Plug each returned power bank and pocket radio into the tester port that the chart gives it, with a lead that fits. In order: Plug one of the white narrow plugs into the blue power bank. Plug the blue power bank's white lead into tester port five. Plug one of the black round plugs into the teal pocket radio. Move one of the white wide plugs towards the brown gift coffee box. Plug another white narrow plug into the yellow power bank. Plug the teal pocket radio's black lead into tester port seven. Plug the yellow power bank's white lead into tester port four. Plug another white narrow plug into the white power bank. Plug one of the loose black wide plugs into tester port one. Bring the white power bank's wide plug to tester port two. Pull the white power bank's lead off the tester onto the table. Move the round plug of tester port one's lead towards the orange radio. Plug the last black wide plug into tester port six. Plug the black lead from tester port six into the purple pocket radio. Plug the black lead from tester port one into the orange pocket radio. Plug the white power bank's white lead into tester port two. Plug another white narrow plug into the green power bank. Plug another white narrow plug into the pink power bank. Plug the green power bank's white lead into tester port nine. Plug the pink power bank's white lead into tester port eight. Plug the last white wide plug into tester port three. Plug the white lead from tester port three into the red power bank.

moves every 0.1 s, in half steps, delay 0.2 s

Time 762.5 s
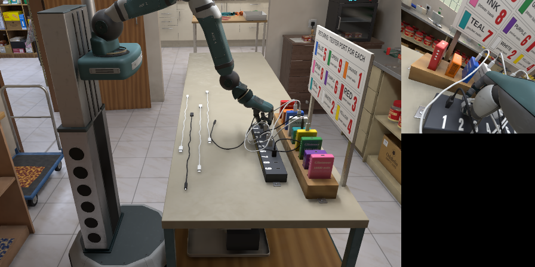C526 R563642551518598512592488462000t507536624i520558626m507545562e490515559

Rt509521493i499479491
R503502503
Ri497490495
R502500500t504506498i496498499
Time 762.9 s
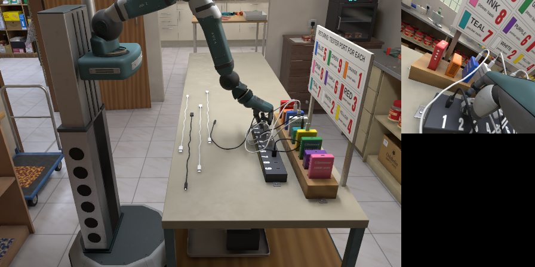C526 R563642551517598512592488462000t512546621i523544621m507545562e490515559

Rt503489505i495510505m499499509
Rt506491506i498508505m499499512
Rt507493505i499506503
Rt507497503i499502501
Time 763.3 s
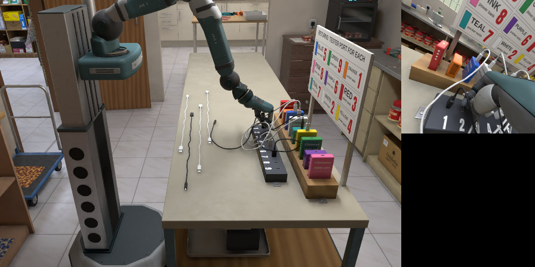C526 R563642551518598512592488462000t508548620i518545623m506544567e490515559

Rt507499503
hold
Rt508499502
Rt508504499i500497499m500499499
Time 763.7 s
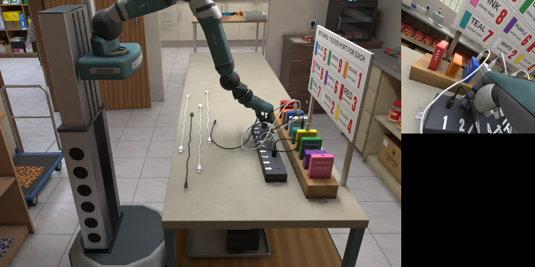C526 R563642551518598512592488462000t507548623i517546624m506544574e490515559

Rt509512496i502490496m500499497
Rt509518493i503484492
Rt509518493i503482491m500500497
Rm500500497
